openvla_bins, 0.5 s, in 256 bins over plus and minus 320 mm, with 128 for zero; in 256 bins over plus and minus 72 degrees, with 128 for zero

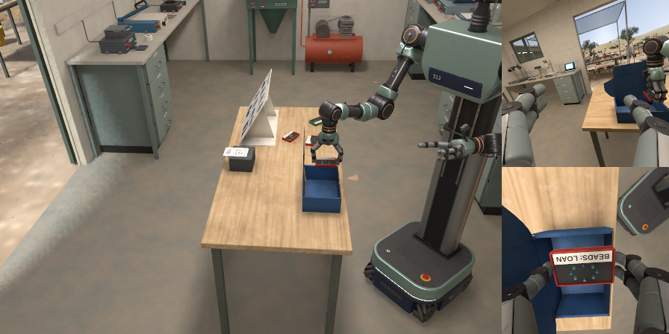R 330 -30 1837, 3 83 56, 99 4 -12, 85, tips 0 -54 145, 12 48 147, -12 48 147. L 640 -60 1490, -99 10 -8, -11 -30 95, 115, tips 0 67 145, 12 -66 146, -12 -66 146. Base. Camera 1955, -4 -83 -56

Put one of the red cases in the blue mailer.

120 144 137 128 127 127 141 128 128 128 128 128 128 128 128 128 128 128 128 128 128 128 235 128 128 128 128 128 128 128 128 128 128 128 128
